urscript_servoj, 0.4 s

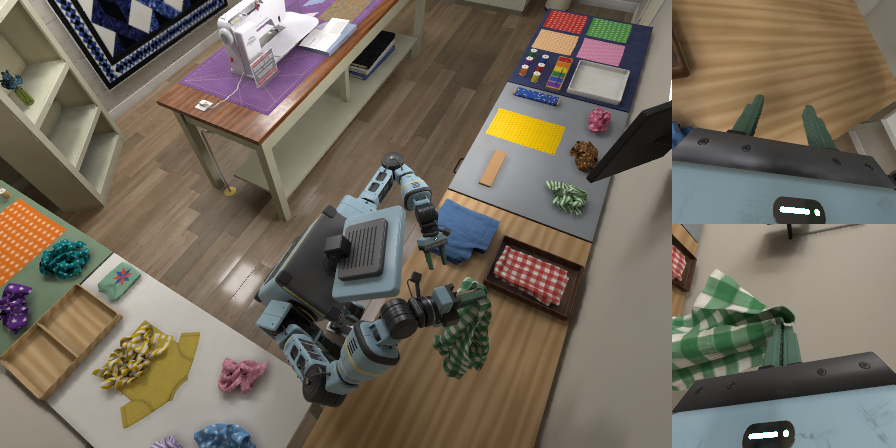R joints 158 26 -69 71 -83 52 -79, 570 -47 707, 69 71 -10, 0 13 99, 2. L joints 108 95 -70 141 96 -45 17, 417 273 207, 54 -54 -65, -57 -80 19, 55. Torso joints 373. Base. Camera 510 -504 1576, -33 46 -82, 87 49 -8
servoj([2.7592, 0.4573, -1.2069, 1.2387, -1.4562, 0.9007, -1.3798]) # right
rq_move(250) # right
servoj([1.8919, 1.6539, -1.2282, 2.4562, 1.6684, -0.7895, 0.2936]) # left
rq_move(127) # left
set_torso([0.373])
set_base([0.000, 0.000, 0.0000])

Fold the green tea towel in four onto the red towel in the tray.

servoj([2.7615, 0.4536, -1.2084, 1.2388, -1.4591, 0.8999, -1.3769]) # right
rq_move(253) # right
servoj([1.8911, 1.6607, -1.2301, 2.4555, 1.6754, -0.7851, 0.2835]) # left
set_base([-0.015, 0.021, 0.0002])
